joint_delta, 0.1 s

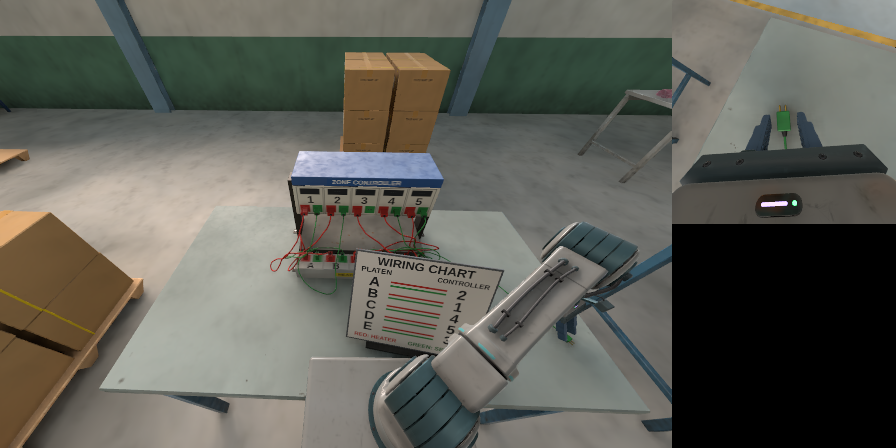R joints 56 63 -3 76 138 -55 -54, 276 -575 25, -53 -26 -81, -43 90 0, 37. Torso joints 602. Base. Camera 5 151 767, 71 1 -70, 1 -100 0

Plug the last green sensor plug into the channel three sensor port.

R500509500496498504504500 B500500500
